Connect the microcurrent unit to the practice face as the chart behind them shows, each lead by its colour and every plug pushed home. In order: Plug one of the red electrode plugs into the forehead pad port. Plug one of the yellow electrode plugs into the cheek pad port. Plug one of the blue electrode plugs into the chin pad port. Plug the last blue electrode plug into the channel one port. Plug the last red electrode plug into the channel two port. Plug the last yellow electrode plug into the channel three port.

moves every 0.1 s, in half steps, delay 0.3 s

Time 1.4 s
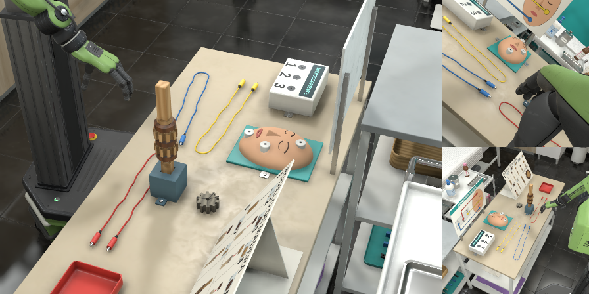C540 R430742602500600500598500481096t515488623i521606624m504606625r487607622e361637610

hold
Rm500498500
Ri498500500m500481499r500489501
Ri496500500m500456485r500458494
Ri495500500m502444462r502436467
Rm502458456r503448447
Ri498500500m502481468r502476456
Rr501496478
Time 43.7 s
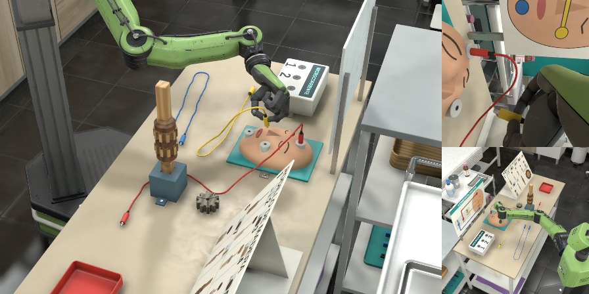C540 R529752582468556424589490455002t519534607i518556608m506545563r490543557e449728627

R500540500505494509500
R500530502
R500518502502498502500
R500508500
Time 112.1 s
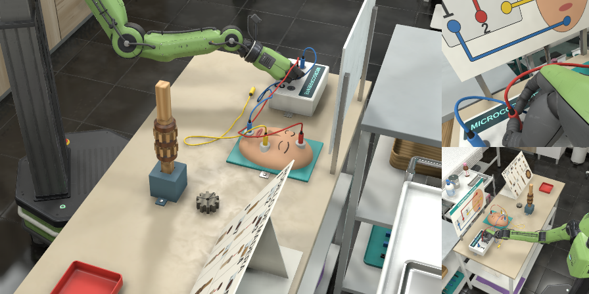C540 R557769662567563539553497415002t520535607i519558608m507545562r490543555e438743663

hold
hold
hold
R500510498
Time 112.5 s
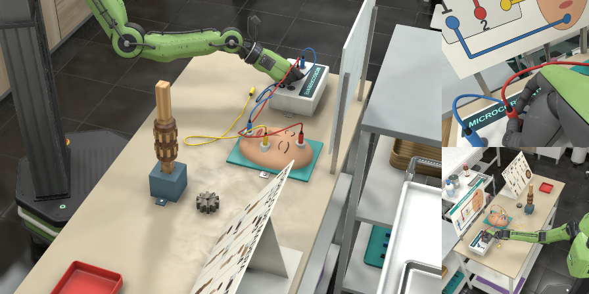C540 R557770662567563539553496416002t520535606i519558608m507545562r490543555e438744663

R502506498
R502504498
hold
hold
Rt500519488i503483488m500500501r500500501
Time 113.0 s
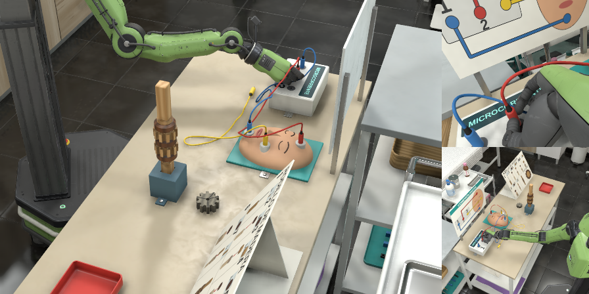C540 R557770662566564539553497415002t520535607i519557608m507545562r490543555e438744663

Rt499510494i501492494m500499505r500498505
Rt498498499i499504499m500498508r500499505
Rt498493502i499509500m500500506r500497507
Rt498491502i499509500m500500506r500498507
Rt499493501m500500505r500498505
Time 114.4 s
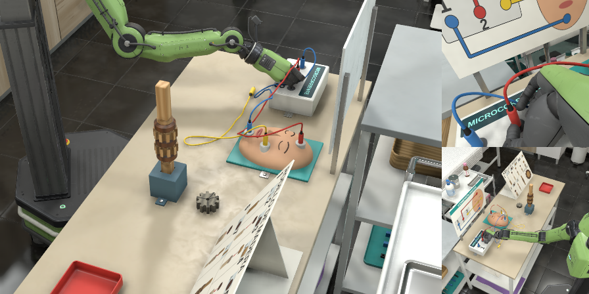C540 R557770662566564539553497415013t517527607i517566608m507543574r489540568e438744663

R504492500r501500499
R506490503
hold
hold
R502498502
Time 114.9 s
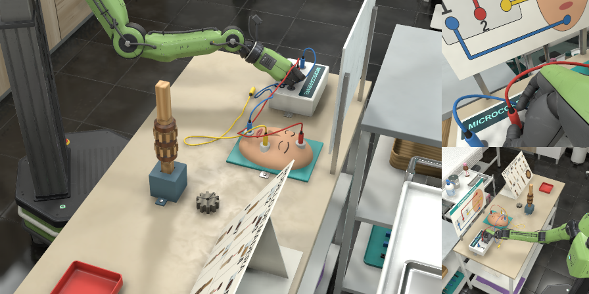C540 R558769661566564539553497415012t517527607i517566608m507543574r490541567e439743663

R502498500500500500500
hold
hold
Rt501505500i501495500
hold
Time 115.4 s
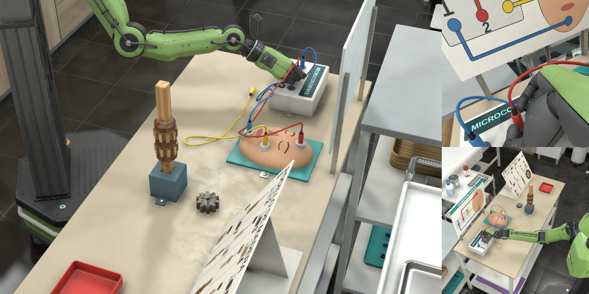C540 R558769662566564539553497415013t517527607i517566608m507543574r490541567e439743663

Ri500495500
Rt500502500i500495500
Ri501495500
Rt500502500i501495500
Rt500499500i500499500
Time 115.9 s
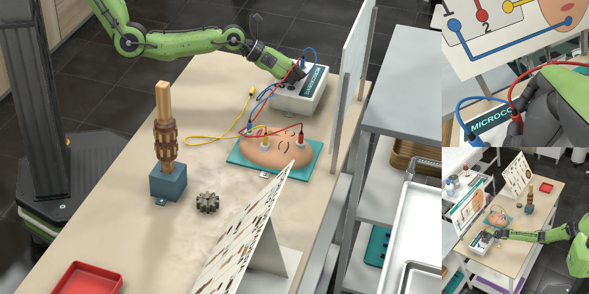C540 R558768662566564539553497415005t518532607i518561608m507543574r490541567e439743663

Rt501507496i501493496m500500499r500500498
Rt502515492i503486491m500500497r500500497
Rt502521488i504481487
Rm500500497r500500497
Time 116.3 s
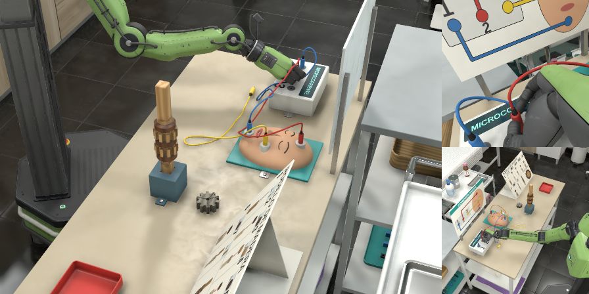C540 R558768662566564539553497415004t518532607i519558608m507543574r490541567e439743663

Rt502520488m500500497r500500497
Rt501517490i503484490m500500497
Rt501512493i502488493m500500497r500500497
Rt500510495i501490495m500500497
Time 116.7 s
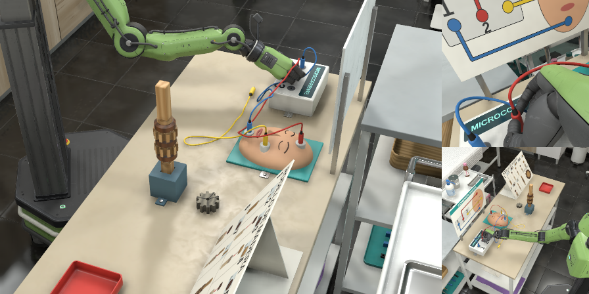C540 R558768662566564539553497415001t518534606i519557608m507543571r490541563e439743663

R500500502498498500500t501511494i501489494m500500497r500500497
R500502502494496499500t501513493i501487492m500500497r499501497
R498506502494494499500t501511495i502489494m500500497
R498508500496496500500t500510495m500501498r500501498
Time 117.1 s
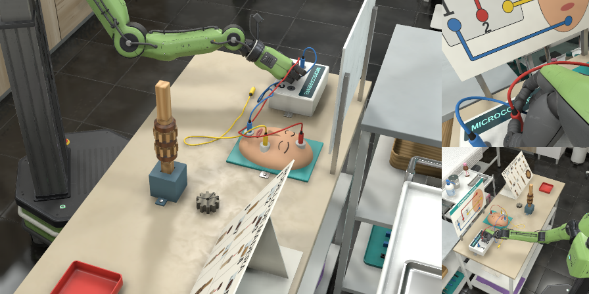C540 R558768662566564539553497415001t518534606i519557608m507543567r490541560e439743663

R496514500t501512494i502488493r500501498
R496518500t501514493i503486492m500501499
R498518500t501516491i502484490m500501499r500501499
R500518498t501518490i498484490
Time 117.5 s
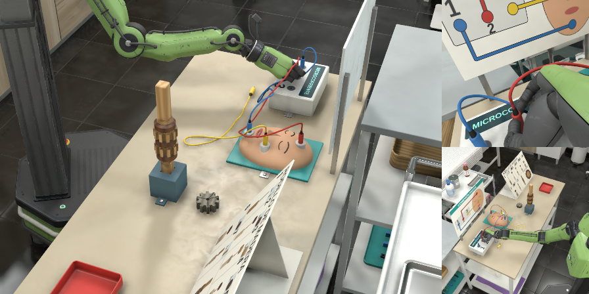C540 R558768662566564539555493417001t518534606i518557608m507544564r490542557e439743663

R498524498500500502500t502520489i502481488
R496526498t502520488i503480486
R496528498i504480486
R496530498500500504500
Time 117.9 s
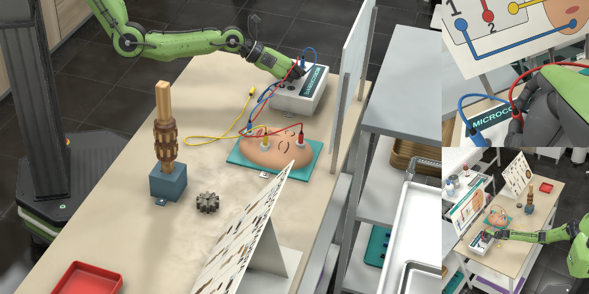C540 R558769663566564539556493417001t518535605i519556608m507545563r490543555e439743663

hold
R494522495
hold
hold
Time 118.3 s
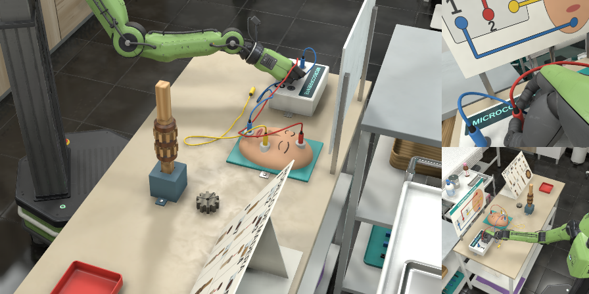C540 R558770663566564539556492418000t518535605i519556608m507545563r490543555e439743663

R494516495
R496510496
R496504496
R496500496502502502500
R496498496
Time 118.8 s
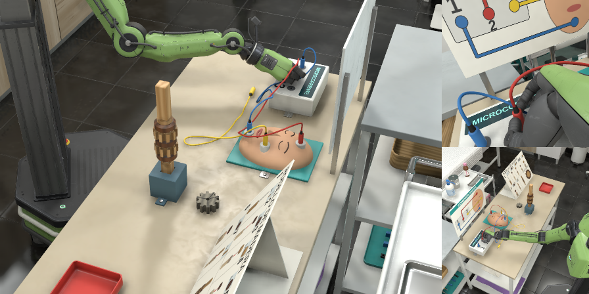C540 R558770663566564539556492418000t518536605i519556608m507545563r490543555e439743663

hold
R496498498
hold
hold
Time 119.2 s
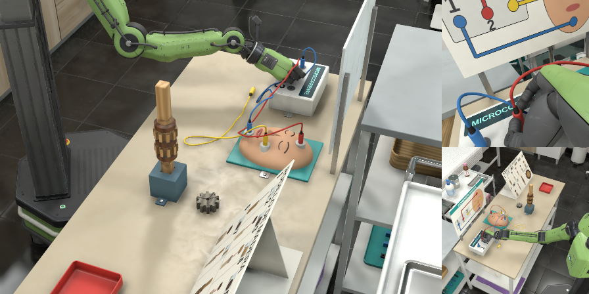C540 R558770662566565539556493417000t518535605i518556608m507545563r490543555e439743663

Rt502518490i504482487m500500501r500500501
Rt501509496i502492494m500499505r500498505
Rt500497501i500505498m500499509r500498508
R498498498t499493500i499510499m499501508r500500507
Rt499492501i498510499m499500506r500499506
Rt499493501m500499504
Rt499498500i499502500
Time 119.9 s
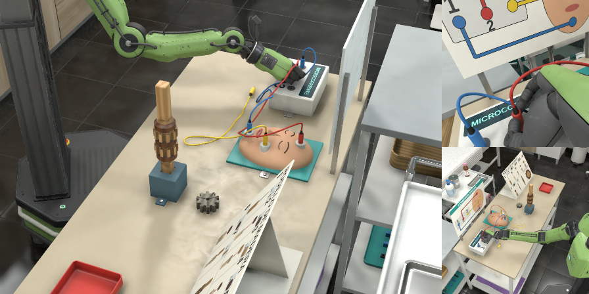C540 R558770662566565539555493417003t518534606i519559608m507544569r490541561e438743663

hold
R498496500500500500500t500501500
R492490497i500499500
R489478493498502500500
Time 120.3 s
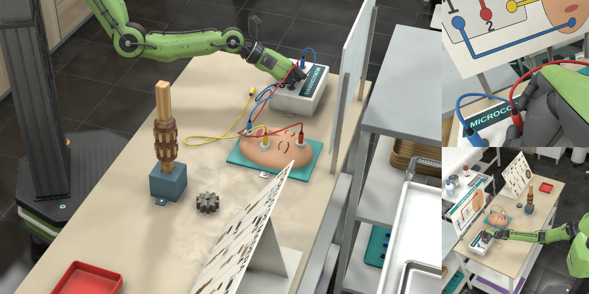C540 R558770662566565539555493417014t517527606i517567607m506543574r490540566e438743663

R485462490
R483442492498504498500
R483422492496504498500
R486422495496504498500
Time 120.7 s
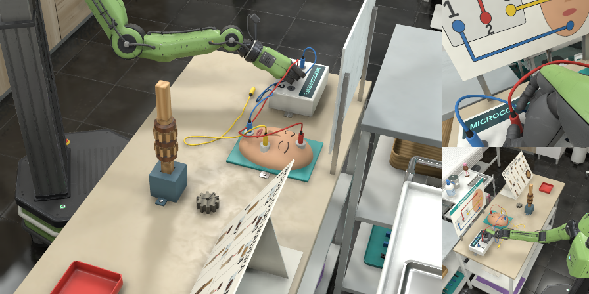C540 R557767661566565538555493417013t517527607i517566607m506543574r490540566e437743661

R492436499498504498500i500500501
R498458500
hold
R500496500500500500500
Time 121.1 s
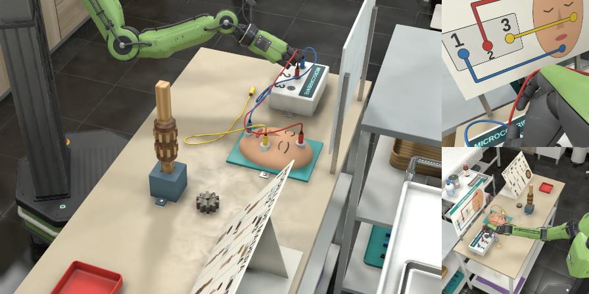C540 R553751659569565534552490415012t517527607i517566607m506543574r490540566e436742656

hold
hold
R482500498
R460502496i500500499
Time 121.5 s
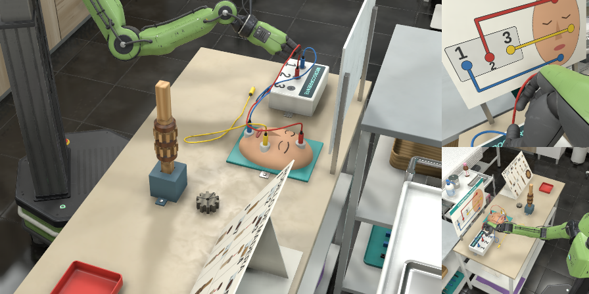C540 R553747659569564533551489414012t517528607i517566608m506543574r490540566e436741655

R434502493500500500500
R418504493500500500500
R404506494
R396510491498500504500
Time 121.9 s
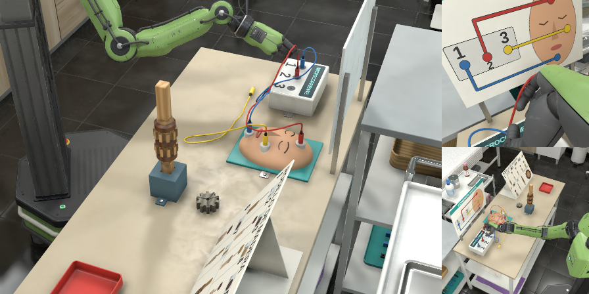C540 R548748658569564532550489414012t517528607i517566608m506543574r490540566e429742650

R397520481493500509500
R402530472488500515500
R408536460480500522500
R414538453473498525500
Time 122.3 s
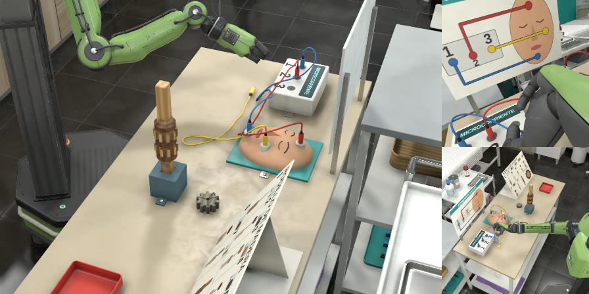C540 R527749656568566531550489414012t517528607i517566607m507543574r490540566e411736634

R415538451471498529500
R412536455469496531500
R409532462464492532500
R411528471464490534500
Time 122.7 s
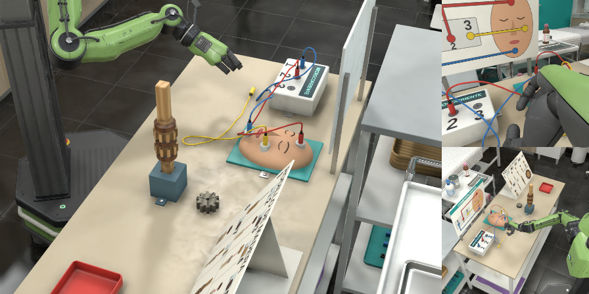C540 R507756646557580520553483417012t517528607i517566607m507543574r490540566e402718618

R423522482471490529500
R445516490480492522500
R468512497489494513500
hold
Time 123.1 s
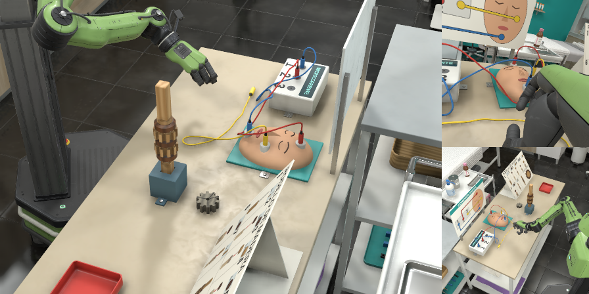C540 R488763637536593501562477425012t517528607i517566607m507543574r490540566e404696609

hold
hold
hold
hold
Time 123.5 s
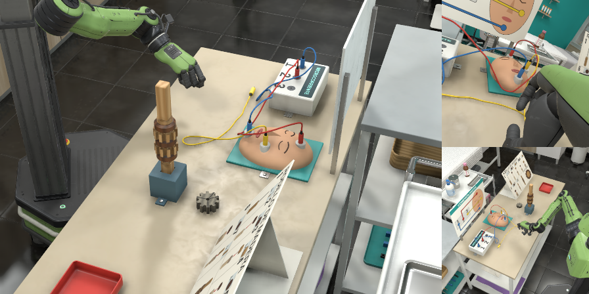C540 R483764636529595496567476429012t517528607i517566607m507543574r490540566e406692608

R498500500
hold
R498502500
hold
R500500500
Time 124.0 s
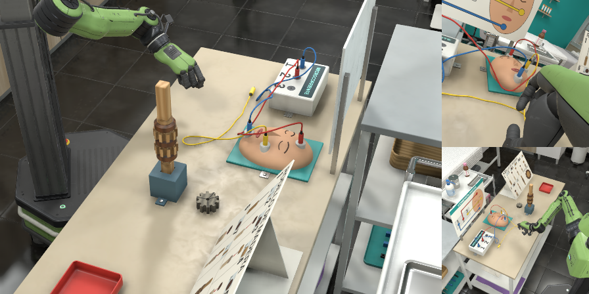C540 R482764636529596496567476429012t517528607i517566607m507543574r490540566e407691608

hold
B502500505
B507500518
B513500536
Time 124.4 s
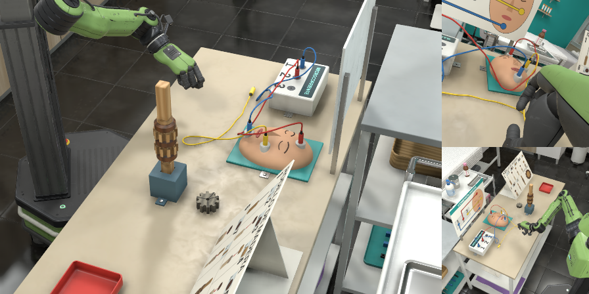C540 R482765636529596496567477429012t517528607i517566607m507543574r490540566e407691608

R506502503 B519501552
R506502505 B522501563
B523501565
B521501560
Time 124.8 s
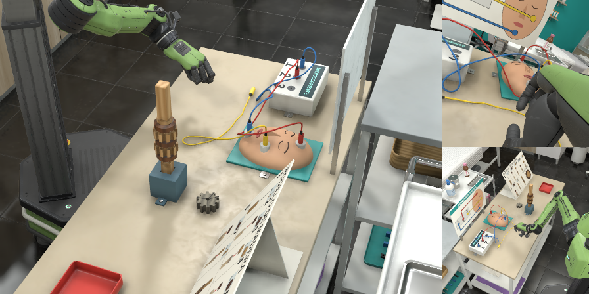C540 R495765647530595499573476435012t517528607i517566607m507543574r490540566e422691612

B517501548
B511501531
R498498498
R496498496
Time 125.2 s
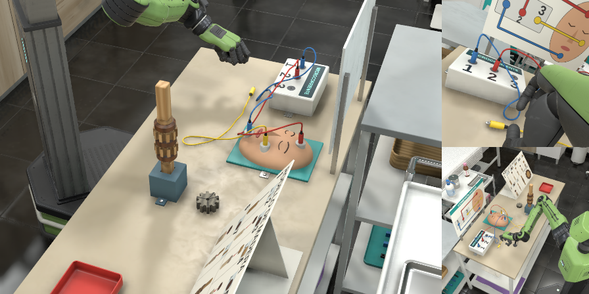C540 R516765672529596503583477449012t517528607i517566607m507543574r490540566e449693625

hold
R498500500500500500500
hold
hold
